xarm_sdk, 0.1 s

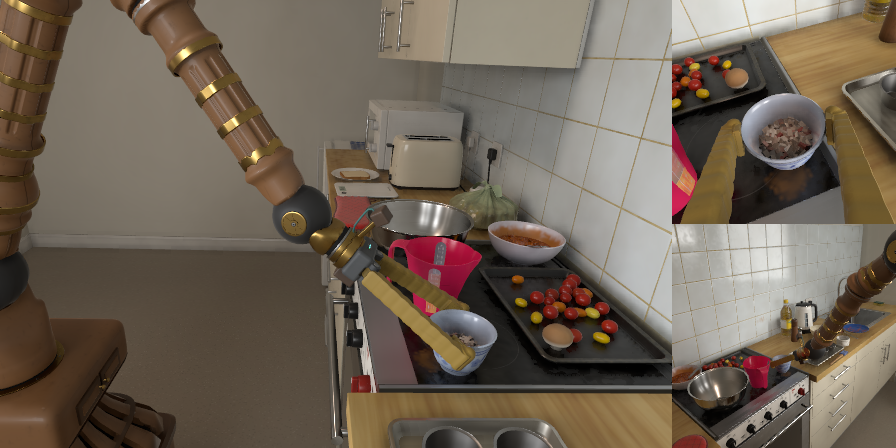R 931 -234 973, 81 -21 -55, -25 -97 0, 109. Camera 691 -839 1390, 5 93 -36, 100 -4 4
arm.set_servo_cartesian([931.1, -233.6, 972.9, 179.8, -56.8, -14.0])
arm.set_gripper_position(660)

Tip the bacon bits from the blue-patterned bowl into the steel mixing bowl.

arm.set_servo_cartesian([931.1, -233.6, 972.8, 179.8, -56.9, -14.0])
arm.set_gripper_position(595)
